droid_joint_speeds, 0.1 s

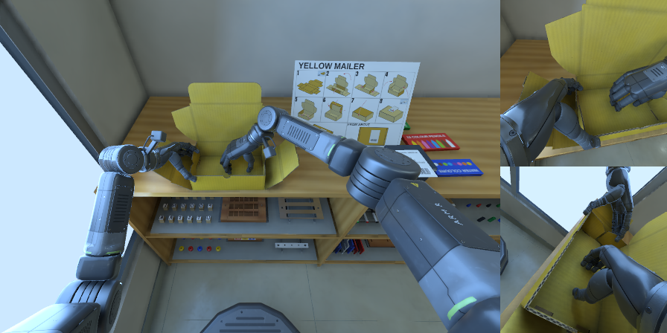R joints 73 7 -81 47 104 -62 -63, 554 38 17, 1 0 -100, -3 100 0, 50, tips 14 15 125, 21 80 125, 4 79 125, -12 80 122, -27 82 109. L joints 23 16 -2 99 41 -75 30, 537 177 63, 4 -64 -77, -99 -13 5, 96, tips 15 14 120, 23 -107 121, 2 -118 117, -12 -114 117, -28 -111 97. Torso joints 303. Base. Head 0 47. Camera 85 1 571, 66 0 -75, 0 -100 0

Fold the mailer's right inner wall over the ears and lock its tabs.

[0.00, 0.00, 0.00, 0.00, 0.00, 0.00, 0.00, 0.49, 0.000, 0.000, 0.000, 0.000, 0.000, 0.000, 0.000, 0.000, 0.000, 0.000, 0.000, 0.000, 0.000, 0.000, 0.000, 0.00, 0.00, 0.00, 0.00, 0.00, 0.00, 0.00, 0.00, -0.002, 0.023, -0.001, 0.005, -0.014, -0.006, 0.000, 0.000, 0.000, 0.001, 0.009, -0.001, 0.000, 0.000, 0.000, 0.000, 0.000, 0.000, 0.00, 0.00, 0.00]
